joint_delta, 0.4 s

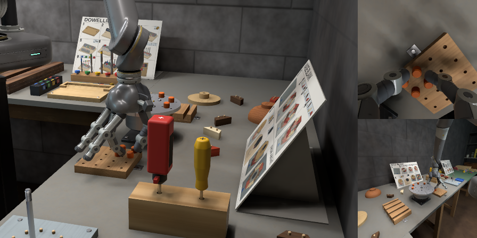R joints -39 46 -33 113 33 40 76, 539 100 51, -1 0 -100, -34 -94 0, 25, tips 0 -25 175, 30 124 157, 0 23 178, -30 123 158. Torso joints 785. Camera 1241 -630 478, -57 76 -33, 80 61 3

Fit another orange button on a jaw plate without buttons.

R503506506501512485498499t500500500i500500500m500500500r500502499
